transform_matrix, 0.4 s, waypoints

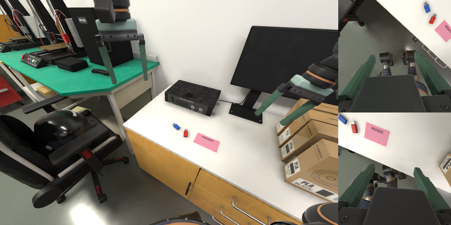R 320 -434 269, 10 22 -97, -50 -83 -24, 80. L 474 10 393, 0 0 -100, 0 -100 0, 80. Camera 122 -21 547, 73 -18 -66, -25 -97 0
right matrix: 0.857 -0.505 0.104 0.320 -0.515 -0.828 0.222 -0.434 -0.026 -0.244 -0.969 0.269; gripper: 0.080
left matrix: 1.000 0.000 0.000 0.474 0.000 -1.000 -0.001 0.010 0.000 0.001 -1.000 0.393; gripper: 0.080

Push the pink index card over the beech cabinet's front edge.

right matrix: 0.570 -0.818 0.081 0.369 -0.769 -0.496 0.403 -0.376 -0.290 -0.292 -0.912 0.176
left matrix: 1.000 0.001 0.000 0.474 0.001 -1.000 -0.001 0.010 0.000 0.001 -1.000 0.393
